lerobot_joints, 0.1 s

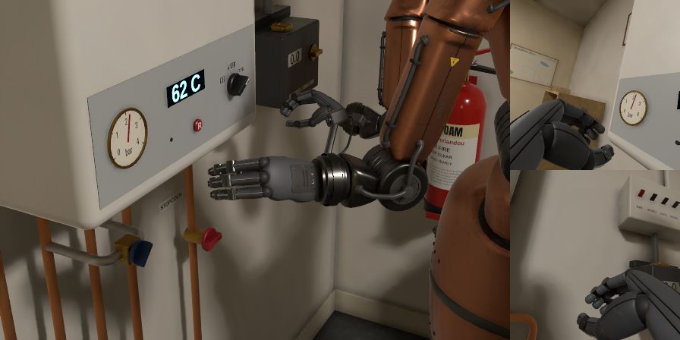R joints -11 55 7 132 9 -98 18, 515 0 1069, 79 46 -41, 61 -49 63, 17, tips 13 28 103, 18 55 105, 3 59 105, -10 59 102. L joints 19 6 -40 142 -18 -77 59, 345 527 1199, 96 16 -23, 5 -90 -43, 17, tips 13 -26 104, 18 -55 105, 3 -57 105, -11 -58 102. Torso joints 187. Camera -85 1220 1583, 44 -79 -42, -88 -48 -1
{"right_j1.pos": -10.8, "right_j2.pos": 54.9, "right_j3.pos": 6.5, "right_j4.pos": 131.6, "right_j5.pos": 9.2, "right_j6.pos": -98.4, "right_j7.pos": 17.6, "right_grip.pos": 20, "right_thumb_x.pos": 13.3, "right_thumb_y.pos": 27.6, "right_thumb_z.pos": 102.8, "right_index_x.pos": 17.6, "right_index_y.pos": 54.6, "right_index_z.pos": 104.6, "right_middle_x.pos": 3.4, "right_middle_y.pos": 58.8, "right_middle_z.pos": 104.7, "right_ring_x.pos": -10.4, "right_ring_y.pos": 59.2, "right_ring_z.pos": 102.4, "left_j1.pos": 19.2, "left_j2.pos": 5.7, "left_j3.pos": -39.7, "left_j4.pos": 142.0, "left_j5.pos": -17.5, "left_j6.pos": -76.7, "left_j7.pos": 59.5, "left_grip.pos": 21, "left_thumb_x.pos": 12.9, "left_thumb_y.pos": -25.8, "left_thumb_z.pos": 103.6, "left_index_x.pos": 17.7, "left_index_y.pos": -54.7, "left_index_z.pos": 104.6, "left_middle_x.pos": 3.4, "left_middle_y.pos": -56.8, "left_middle_z.pos": 105.0, "left_ring_x.pos": -10.5, "left_ring_y.pos": -57.9, "left_ring_z.pos": 102.3, "t1.pos": 186.7}

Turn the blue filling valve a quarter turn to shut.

{"right_j1.pos": -15.0, "right_j2.pos": 65.5, "right_j3.pos": 6.2, "right_j4.pos": 122.9, "right_j5.pos": 14.5, "right_j6.pos": -107.9, "right_j7.pos": 12.7, "right_grip.pos": 33, "right_thumb_x.pos": 12.9, "right_thumb_y.pos": 20.5, "right_thumb_z.pos": 104.3, "right_index_x.pos": 17.6, "right_index_y.pos": 58.7, "right_index_z.pos": 105.3, "right_middle_x.pos": 3.4, "right_middle_y.pos": 59.7, "right_middle_z.pos": 105.2, "right_ring_x.pos": -10.5, "right_ring_y.pos": 59.1, "right_ring_z.pos": 102.4, "left_j1.pos": 21.0, "left_j2.pos": 13.8, "left_j3.pos": -39.8, "left_j4.pos": 140.7, "left_j5.pos": -20.3, "left_j6.pos": -89.1, "left_j7.pos": 59.1, "left_grip.pos": 28, "left_thumb_x.pos": 12.6, "left_thumb_y.pos": -21.7, "left_thumb_z.pos": 104.4, "left_index_x.pos": 17.7, "left_index_y.pos": -56.6, "left_index_z.pos": 104.9, "left_middle_x.pos": 3.4, "left_middle_y.pos": -57.5, "left_middle_z.pos": 105.3, "left_ring_x.pos": -10.5, "left_ring_y.pos": -57.8, "left_ring_z.pos": 102.3, "t1.pos": 186.7}
